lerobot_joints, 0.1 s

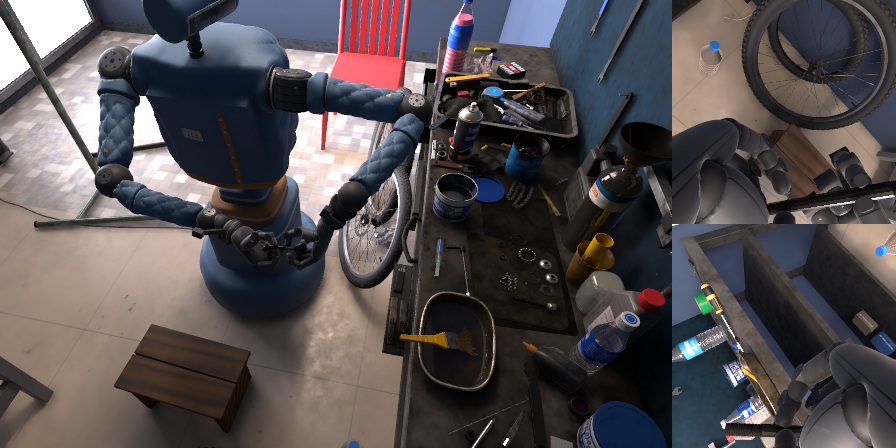R joints 72 -6 -90 77 -38 -11 -104, 502 312 87, 2 85 53, 46 46 -76, 0, tips 17 36 108, 24 52 109, 6 45 63, -14 43 56. L joints 123 93 -125 120 109 -44 90, 466 314 34, 8 -94 -32, -49 -32 81, 5, tips 17 -31 108, 25 -61 109, 6 -44 74, -13 -40 67. Torso joints 213. Camera 1057 563 876, -63 -13 -76, -20 98 0
{"right_j1.pos": 72.1, "right_j2.pos": -5.6, "right_j3.pos": -90.0, "right_j4.pos": 77.4, "right_j5.pos": -38.3, "right_j6.pos": -11.2, "right_j7.pos": -103.7, "right_grip.pos": 0, "right_thumb_x.pos": 17.2, "right_thumb_y.pos": 36.0, "right_thumb_z.pos": 107.6, "right_index_x.pos": 24.4, "right_index_y.pos": 52.0, "right_index_z.pos": 108.7, "right_middle_x.pos": 5.6, "right_middle_y.pos": 45.0, "right_middle_z.pos": 63.4, "right_ring_x.pos": -13.6, "right_ring_y.pos": 43.1, "right_ring_z.pos": 56.4, "left_j1.pos": 123.1, "left_j2.pos": 93.3, "left_j3.pos": -125.0, "left_j4.pos": 120.4, "left_j5.pos": 109.3, "left_j6.pos": -43.8, "left_j7.pos": 89.7, "left_grip.pos": 5, "left_thumb_x.pos": 17.5, "left_thumb_y.pos": -31.2, "left_thumb_z.pos": 107.6, "left_index_x.pos": 25.2, "left_index_y.pos": -61.0, "left_index_z.pos": 108.6, "left_middle_x.pos": 5.6, "left_middle_y.pos": -43.8, "left_middle_z.pos": 74.4, "left_ring_x.pos": -13.1, "left_ring_y.pos": -40.3, "left_ring_z.pos": 67.1, "t1.pos": 213.2}

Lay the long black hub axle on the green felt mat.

{"right_j1.pos": 72.2, "right_j2.pos": -5.6, "right_j3.pos": -90.0, "right_j4.pos": 77.4, "right_j5.pos": -38.3, "right_j6.pos": -11.2, "right_j7.pos": -103.7, "right_grip.pos": 0, "right_thumb_x.pos": 23.2, "right_thumb_y.pos": 52.0, "right_thumb_z.pos": 100.7, "right_index_x.pos": 23.4, "right_index_y.pos": 33.3, "right_index_z.pos": 90.7, "right_middle_x.pos": 5.6, "right_middle_y.pos": 45.0, "right_middle_z.pos": 63.4, "right_ring_x.pos": -13.5, "right_ring_y.pos": 43.1, "right_ring_z.pos": 56.4, "left_j1.pos": 123.1, "left_j2.pos": 93.3, "left_j3.pos": -125.0, "left_j4.pos": 120.4, "left_j5.pos": 109.3, "left_j6.pos": -43.8, "left_j7.pos": 89.7, "left_grip.pos": 2, "left_thumb_x.pos": 17.4, "left_thumb_y.pos": -31.8, "left_thumb_z.pos": 107.5, "left_index_x.pos": 25.2, "left_index_y.pos": -56.0, "left_index_z.pos": 108.6, "left_middle_x.pos": 5.6, "left_middle_y.pos": -43.7, "left_middle_z.pos": 75.2, "left_ring_x.pos": -13.1, "left_ring_y.pos": -40.3, "left_ring_z.pos": 67.2, "t1.pos": 213.2}
